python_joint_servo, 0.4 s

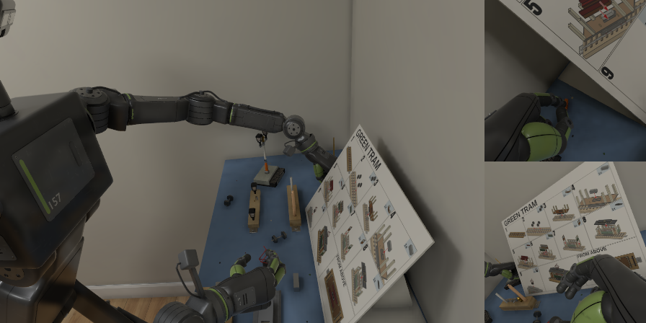R joints 39 46 -67 109 -141 11 -88, 462 -8 130, -5 94 -35, 100 5 0, 30, tips 15 24 124, 24 69 125, 6 69 126, -10 40 66, -21 39 59. L joints 64 46 -77 51 93 -41 -22, 623 388 18, -4 0 -100, -95 32 4, 0, tips 33 -78 95, 28 -111 121, 5 -40 64, -10 -37 59, -22 -37 55. Torso joints 461. Base. Camera 571 -480 635, -20 85 -49, 98 14 -14
right.servo_j([0.680, 0.808, -1.172, 1.895, -2.463, 0.200, -1.533])
right.gripper.move(0.030)
right.move_thumb(0.015, 0.024, 0.124)
right.move_index(0.024, 0.069, 0.125)
right.move_middle(0.006, 0.069, 0.126)
right.move_ring(-0.010, 0.040, 0.066)
right.move_little(-0.021, 0.039, 0.059)
left.servo_j([1.124, 0.803, -1.350, 0.883, 1.631, -0.718, -0.382])
left.gripper.move(0.000)
left.move_thumb(0.033, -0.078, 0.095)
left.move_index(0.028, -0.111, 0.121)
left.move_middle(0.005, -0.040, 0.064)
left.move_ring(-0.010, -0.037, 0.059)
left.move_little(-0.022, -0.037, 0.055)
torso.move(0.461)
base.move(0.000, 0.000, 0.000)

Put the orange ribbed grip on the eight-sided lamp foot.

right.move_ring(-0.010, 0.040, 0.065)
left.servo_j([1.149, 0.734, -1.308, 0.728, 1.699, -0.847, -0.671])
left.move_index(0.029, -0.108, 0.122)
left.move_ring(-0.010, -0.037, 0.060)
left.move_little(-0.023, -0.037, 0.055)
